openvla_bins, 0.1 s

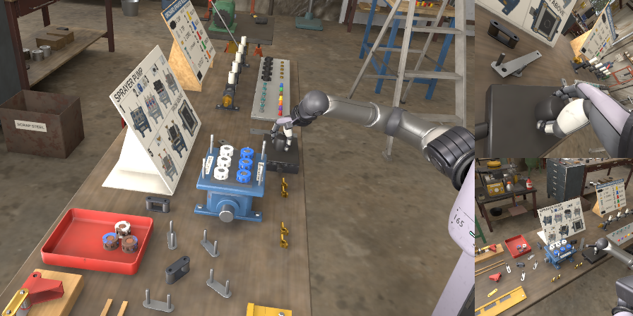R 135 -43 1291, -8 85 52, -54 -48 70, 39, tips 13 14 104, 20 65 105, 5 65 105, -8 34 51. Base. Camera 677, 8 -85 -52

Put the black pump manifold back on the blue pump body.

128 126 127 128 128 128 77 128 128 128 128 128 128 128 128 128 128 128 128 128 128 128
